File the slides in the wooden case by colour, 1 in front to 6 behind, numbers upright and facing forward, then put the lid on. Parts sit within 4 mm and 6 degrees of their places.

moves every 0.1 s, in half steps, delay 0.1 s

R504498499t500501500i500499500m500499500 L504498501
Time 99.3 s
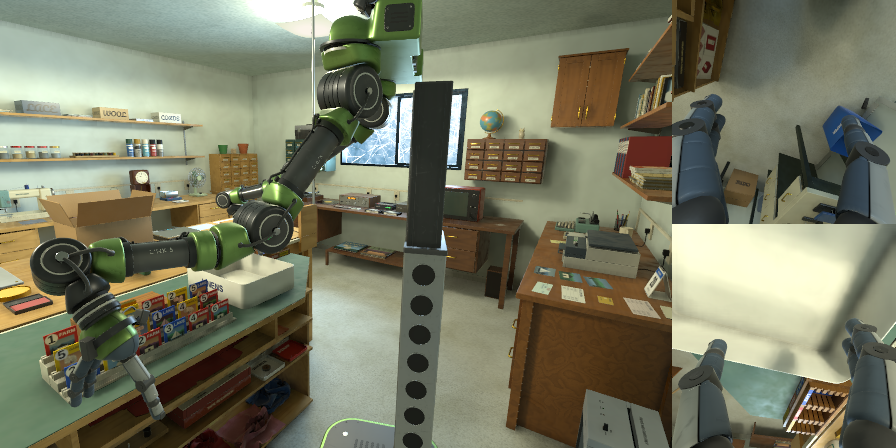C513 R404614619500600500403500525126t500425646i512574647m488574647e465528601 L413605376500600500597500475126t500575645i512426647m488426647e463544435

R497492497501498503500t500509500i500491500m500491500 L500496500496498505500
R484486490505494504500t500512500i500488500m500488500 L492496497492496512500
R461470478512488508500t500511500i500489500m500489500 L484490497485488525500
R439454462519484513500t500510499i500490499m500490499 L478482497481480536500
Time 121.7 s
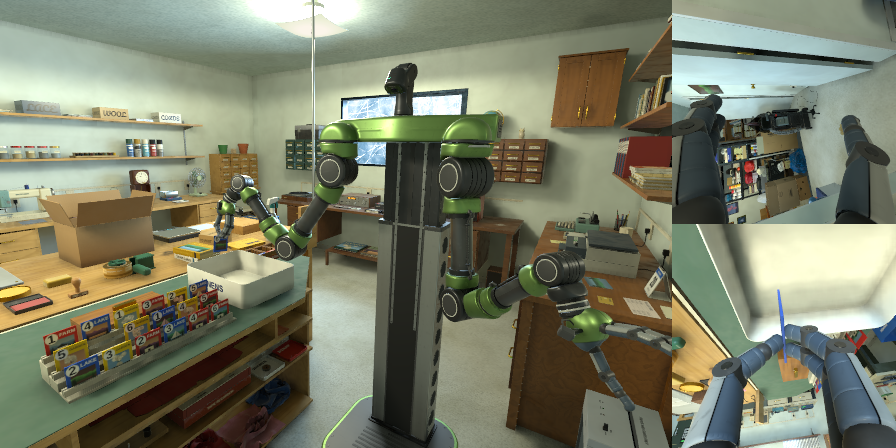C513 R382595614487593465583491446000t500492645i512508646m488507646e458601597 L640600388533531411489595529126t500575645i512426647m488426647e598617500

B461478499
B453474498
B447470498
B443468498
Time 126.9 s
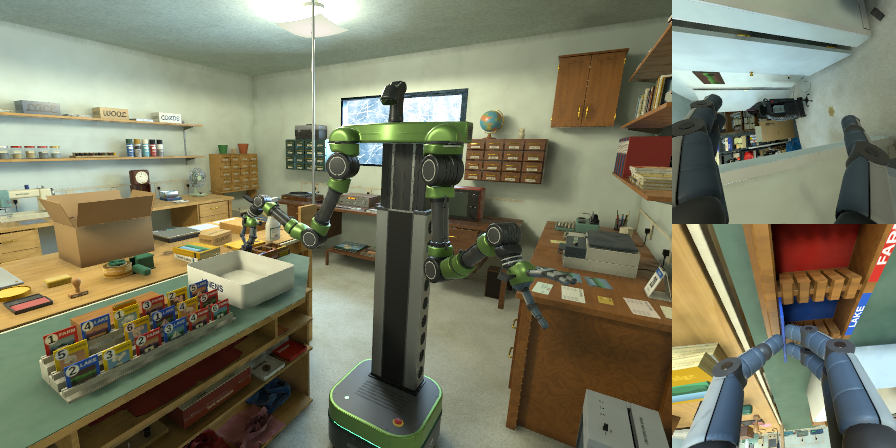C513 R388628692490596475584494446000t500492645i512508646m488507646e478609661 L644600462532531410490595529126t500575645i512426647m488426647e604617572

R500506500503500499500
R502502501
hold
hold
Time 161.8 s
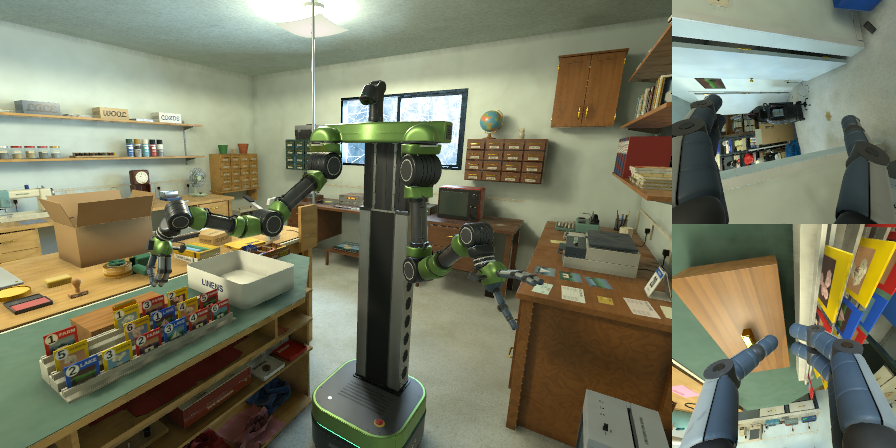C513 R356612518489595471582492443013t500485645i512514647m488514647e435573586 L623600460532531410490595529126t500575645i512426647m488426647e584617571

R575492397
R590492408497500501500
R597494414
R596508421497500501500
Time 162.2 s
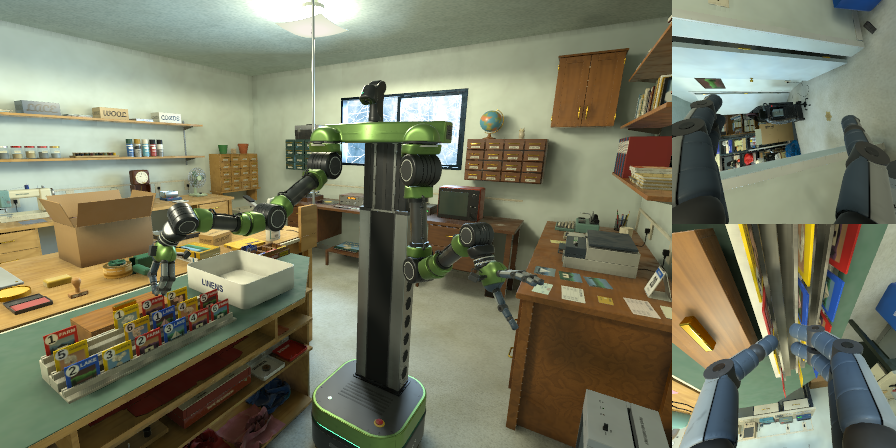C513 R370611501488594469582492443013t500485645i512514647m488514647e442568577 L623600460532531410490595529126t500575645i512426647m488426647e584617571

R588522428
R561540451498500499500
R532544475
R510538495
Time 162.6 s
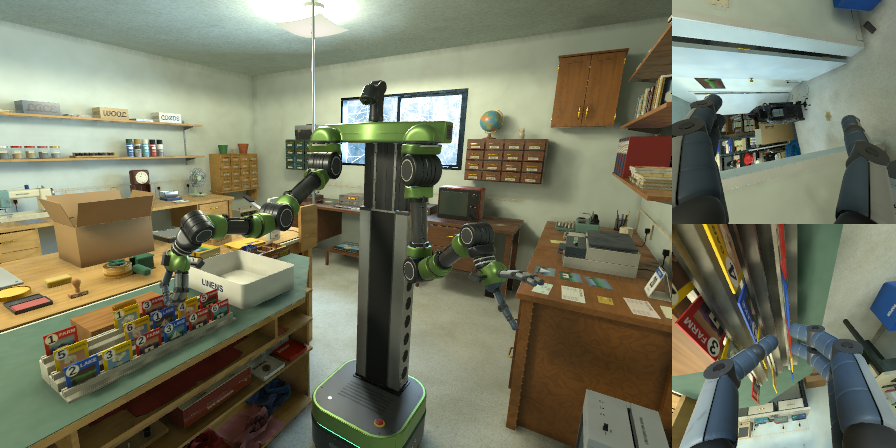C513 R382616490488594469582492443013t500485645i512514647m488514647e448566572 L623600460532531410490595529126t500575645i512426647m488426647e584617571

R501524503
hold
hold
hold
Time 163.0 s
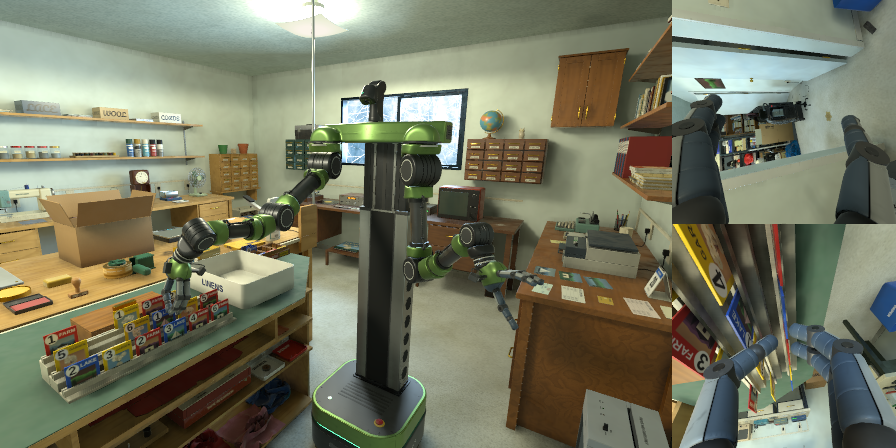C513 R382620490488594469582491444013t500485645i512514647m488514647e448567572 L623600460532531410490595529126t500575645i512426647m488426647e584617571

hold
hold
hold
R500498506
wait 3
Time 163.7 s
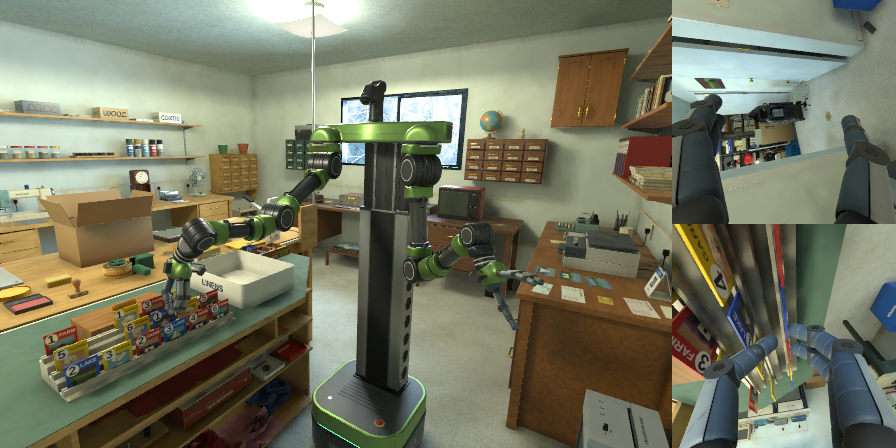C513 R382620491488594469582491444013t500485645i512514647m488514647e448567573 L623600460532531410490595529126t500575645i512426647m488426647e584617571

R506510502
R509524503
R509538503
R508542503t500503501i500495500m500495500
R506536502t500504501m500494500
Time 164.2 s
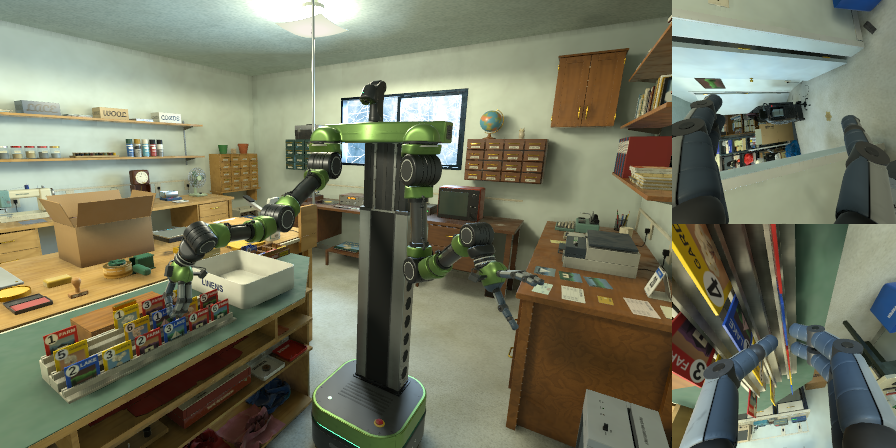C513 R383624491488594469582491444013t500485645i512514647m488514647e448568573 L623600460532531410490595529126t500575645i512426647m488426647e584617571

R503526503t500504500i500495500
Rt500506500i500494500m500494500
Rt500506500i500494500m500494500
hold
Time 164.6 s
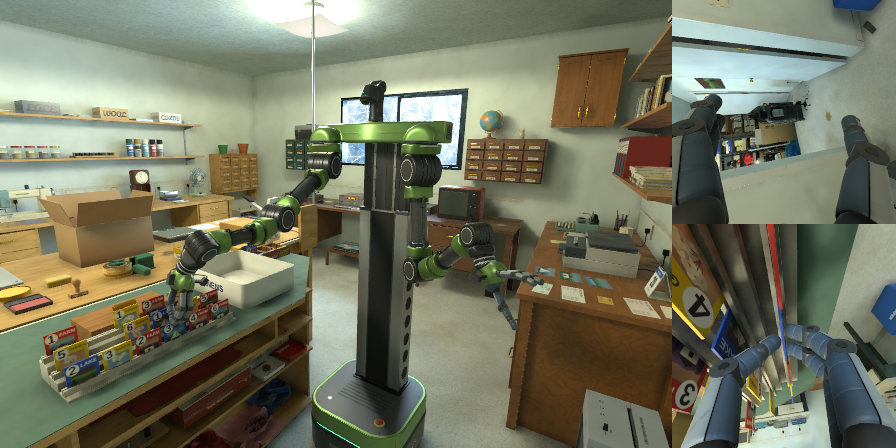C513 R384629491488594469582491444002t500490646i512508647m488508647e449568573 L623600460532531410490595529126t500575645i512426647m488426647e584617571

R501496503t500502498i500498498m500497498
R501484503t500506496i500496497m500495497
R499464502t500510494i500493496m500492495
R499428504
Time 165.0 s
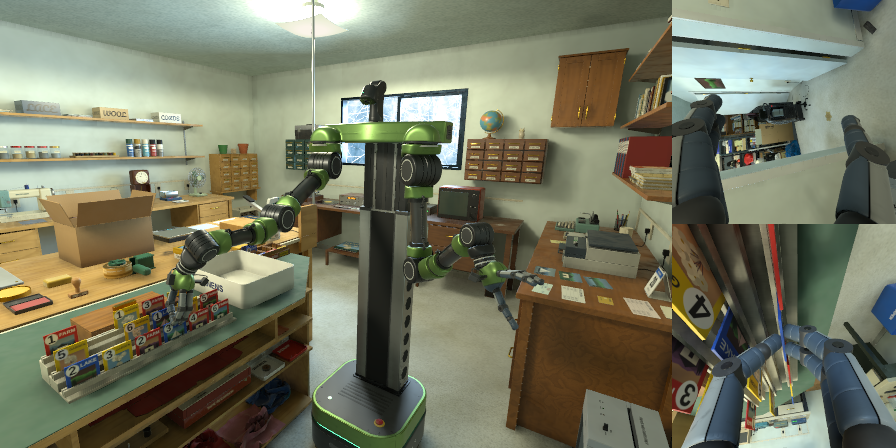C513 R384627490488594468582491444000t500491645i512507646m488507647e449568573 L623600460532531410490595529126t500575645i512426647m488426647e584617571

R501398504
R500376506m500493497
R495372509
R474388527
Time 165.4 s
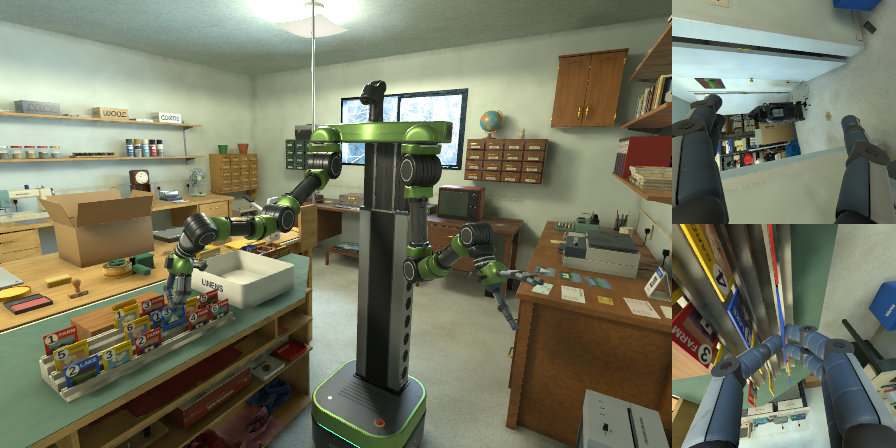C513 R384610491488594468582491444000t500491645i512507646m488507646e448567572 L623600460532531410490595529126t500575645i512426647m488426647e584617571

R448412548497500501500
R421450570
R408480585497500503500
R405498594497500503500
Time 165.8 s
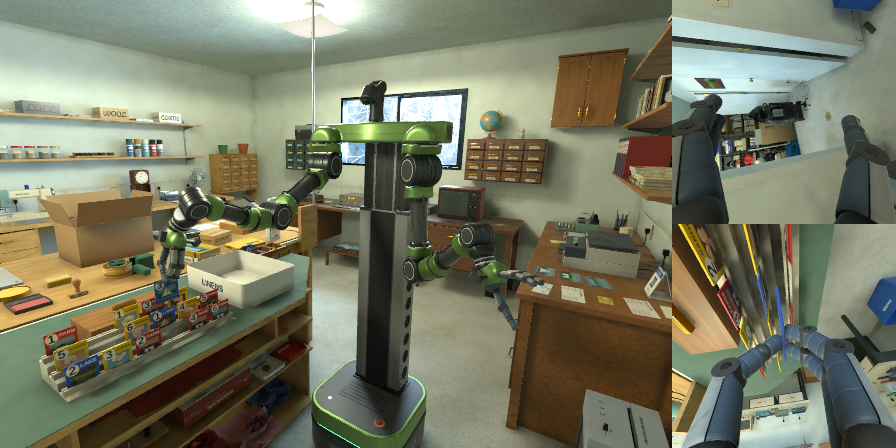C513 R374597499488594467582491444000t500492645i512507646m488507646e442567576 L623600460532531410490595529126t500575645i512426647m488426647e584617571

R410504598
R427504608497500503500
R447504619
R469504629497500503500
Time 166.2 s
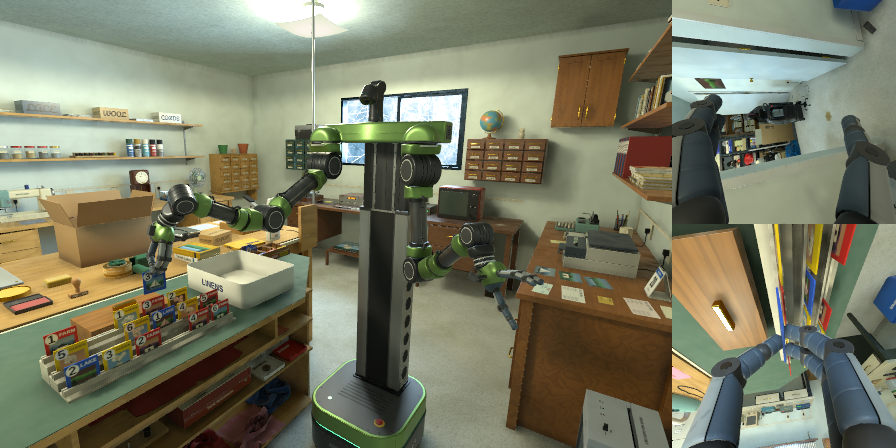C513 R359597516486593466582492444000t500492645i512507646m488507646e436574587 L623600460532531410490595529126t500575645i512426647m488426647e584617571

R487504633
R499504633497500501500
R510504632497500501500
R516504632
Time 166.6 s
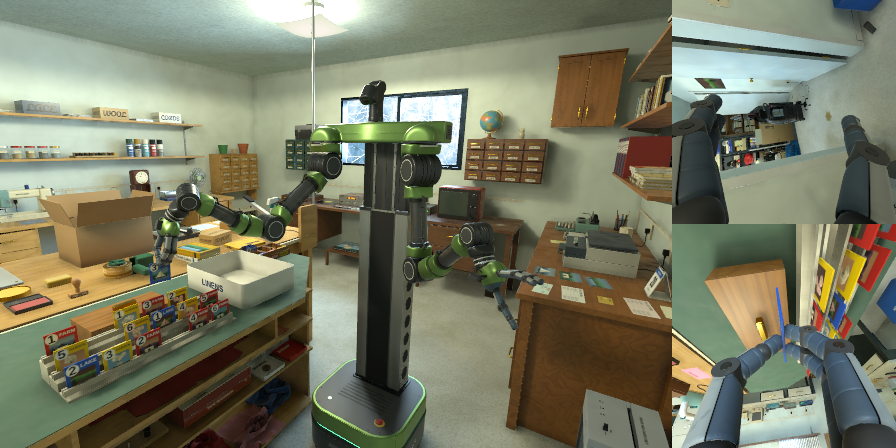C513 R356598538485592464582492444000t500492645i512507646m488507646e438587600 L623600461532531410490595529126t500575645i512426647m488426647e584617571

R523504632497500501500
R527504632
R530504630497500501500
R534502630
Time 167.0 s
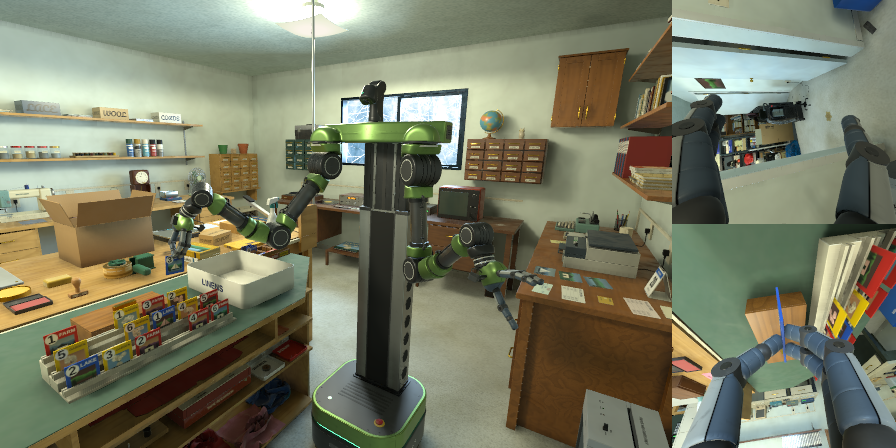C513 R360599561484591463582491444000t500492645i512507646m488507646e442598613 L623600461532531410490595529126t500575645i512426647m488426647e584617571

R536502630
R539502629500500500500
R539504627499500502500
R542504626497500501500
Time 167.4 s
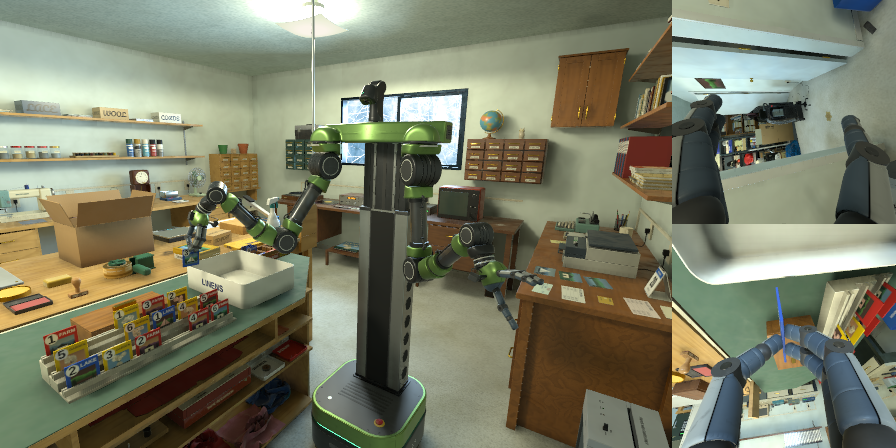C513 R365599584483591462583492444000t500492645i512507646m488507646e449605625 L623600461532531410490595529126t500575645i512426647m488426647e584617571

R544504627
R546502627
R544502627500500500500
R544502625499500502500
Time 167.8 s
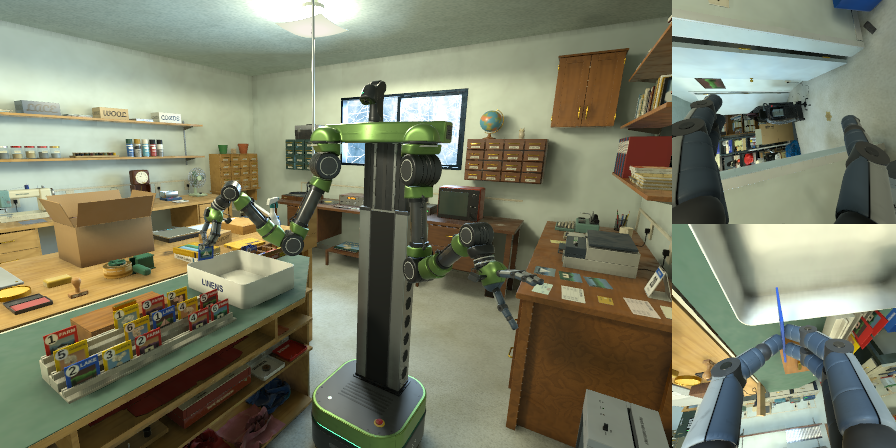C513 R373600606483590460583491444000t500492645i512507646m488507646e456610635 L623600461532531410490595529126t500575645i512426647m488426647e584617571

R544502625
R546502625497500501500
R546502627
R546504627
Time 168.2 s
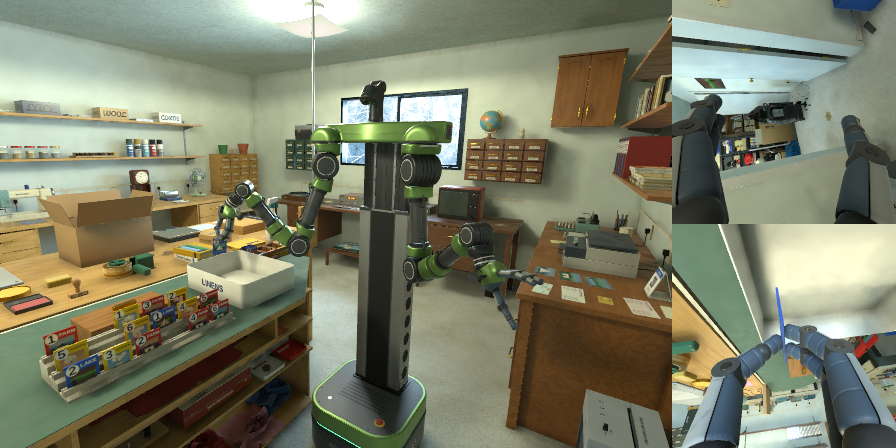C513 R380601627482590459583492444000t500492645i512507646m488507646e464613644 L623600461532531410490595529126t500575645i512426647m488426647e584617571

R544504627500500500500
R544504627499500502500
R544502627
R546502627497500501500t500507497i500492497m500492497
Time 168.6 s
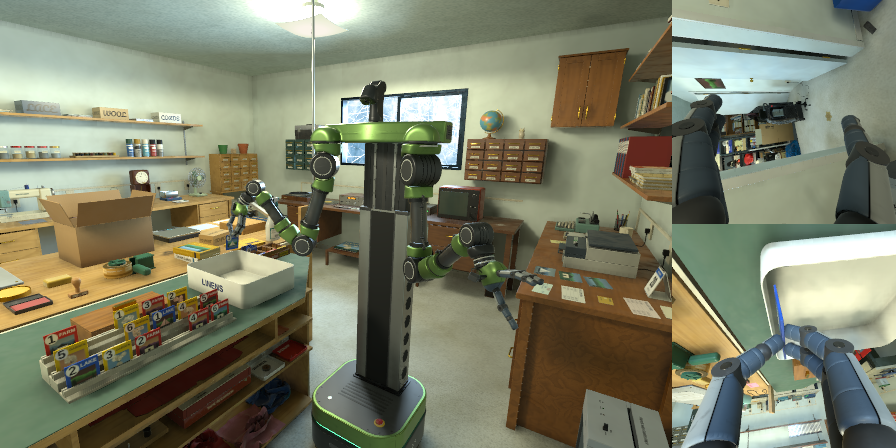C513 R388602652481589459583492445000t500492644i512507646m488507646e469614650 L623600461532531410490595529126t500575645i512426647m488426647e584617571

R546502627
R546504627
R543508622499500502500
R541530611
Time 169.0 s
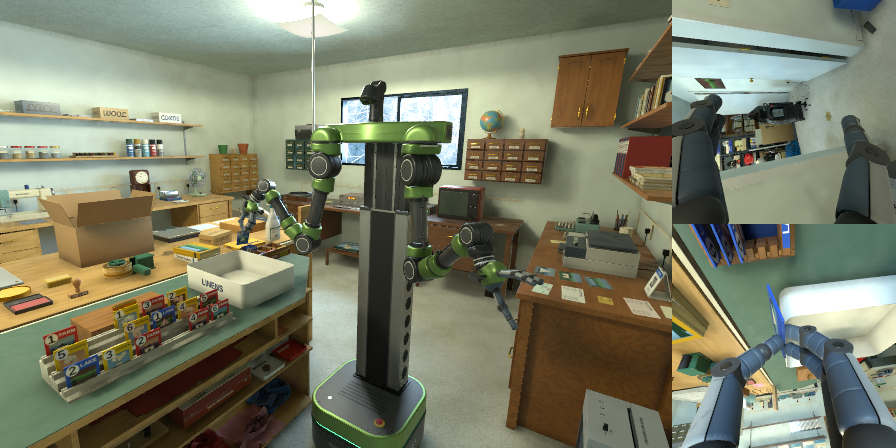C513 R395602671481588457583491445000t500492644i512507647m488506647e471614657 L623600461532531410490595529126t500575645i512426647m488426647e584617571

R534554592
R522566560
R511560529
R504544508
